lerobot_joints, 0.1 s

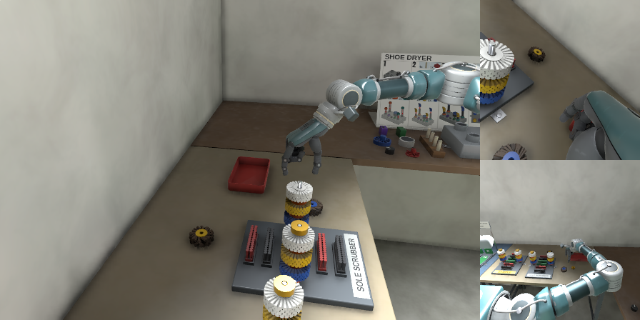R joints 113 69 -115 92 99 -48 10, 592 -321 107, -2 12 -99, 97 23 0, 44, tips 15 7 124, 15 87 125, 7 44 74, -10 40 65, -22 39 59. Torso joints 592. Base. Camera 649 488 538, 12 -88 -45, -99 -13 1
{"j1.pos": 112.6, "j2.pos": 69.0, "j3.pos": -115.1, "j4.pos": 92.0, "j5.pos": 98.8, "j6.pos": -48.2, "j7.pos": 9.7, "grip.pos": 45, "thumb_x.pos": 14.8, "thumb_y.pos": 6.8, "thumb_z.pos": 124.5, "index_x.pos": 14.6, "index_y.pos": 86.9, "index_z.pos": 125.3, "middle_x.pos": 6.6, "middle_y.pos": 43.8, "middle_z.pos": 73.7, "ring_x.pos": -9.6, "ring_y.pos": 40.3, "ring_z.pos": 65.4, "little_x.pos": -21.5, "little_y.pos": 39.4, "little_z.pos": 58.8, "t1.pos": 591.8, "forward.pos": 0.0, "left.pos": 0.0, "turn_left.pos": 0.0}

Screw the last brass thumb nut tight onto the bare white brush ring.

{"j1.pos": 110.6, "j2.pos": 71.8, "j3.pos": -115.6, "j4.pos": 91.3, "j5.pos": 94.4, "j6.pos": -46.9, "j7.pos": 6.2, "grip.pos": 45, "thumb_x.pos": 14.7, "thumb_y.pos": 6.6, "thumb_z.pos": 124.5, "index_x.pos": 14.6, "index_y.pos": 87.1, "index_z.pos": 125.3, "middle_x.pos": 6.6, "middle_y.pos": 43.7, "middle_z.pos": 73.2, "ring_x.pos": -9.6, "ring_y.pos": 40.2, "ring_z.pos": 65.8, "little_x.pos": -21.3, "little_y.pos": 39.4, "little_z.pos": 58.9, "t1.pos": 591.8, "forward.pos": 0.0, "left.pos": 0.0, "turn_left.pos": 0.0}
